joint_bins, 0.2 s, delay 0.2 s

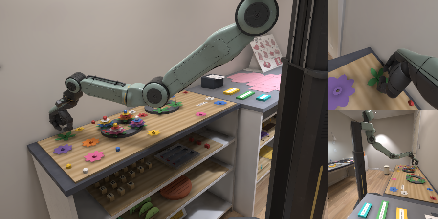R joints 13 47 55 -8 -66 13, 845 -186 43, 0 0 -100, 90 -43 0, 7, tips 23 38 128, 24 75 131, 8 52 89, -13 48 80. Torso joints 575. Base. Camera 324 800 514, 6 -93 -37, -100 -4 -6

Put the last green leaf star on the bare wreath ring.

128 128 123 128 133 129 15 128 128 128 128 128 128 128 128 128 128 128 128 128 128 128 128
